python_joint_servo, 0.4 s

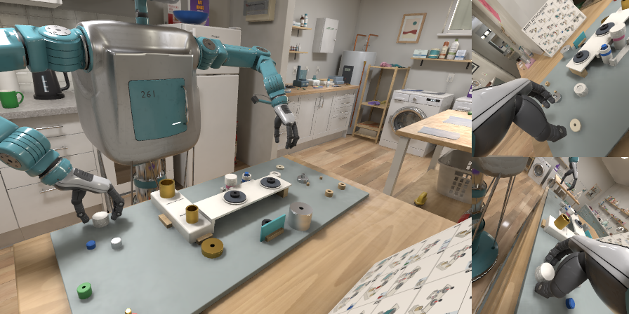R joints 70 87 -107 126 89 -24 -39, 296 -283 37, 1 2 -100, 42 91 2, 48, tips 15 15 124, 24 78 126, 6 78 126. L joints 49 89 -66 129 51 -42 41, 397 342 122, 2 0 -100, -97 26 -2, 52, tips 15 -13 124, 24 -80 125, 6 -80 126. Torso joints 372. Base. Camera 898 -439 436, -63 67 -39, 71 70 5
right.servo_j([1.230, 1.512, -1.862, 2.193, 1.559, -0.425, -0.686])
right.gripper.move(0.048)
right.move_thumb(0.015, 0.015, 0.124)
right.move_index(0.024, 0.078, 0.126)
right.move_middle(0.006, 0.078, 0.126)
left.servo_j([0.863, 1.552, -1.149, 2.253, 0.895, -0.737, 0.708])
left.gripper.move(0.052)
left.move_thumb(0.015, -0.013, 0.124)
left.move_index(0.024, -0.080, 0.125)
left.move_middle(0.006, -0.080, 0.126)
torso.move(0.372)
base.move(0.000, 0.000, 0.000)

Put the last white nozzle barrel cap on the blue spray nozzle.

right.servo_j([1.230, 1.512, -1.862, 2.193, 1.558, -0.425, -0.686])
right.gripper.move(0.036)
right.move_thumb(0.015, 0.021, 0.124)
right.move_index(0.024, 0.073, 0.126)
right.move_middle(0.006, 0.071, 0.126)
left.move_thumb(0.016, -0.013, 0.125)
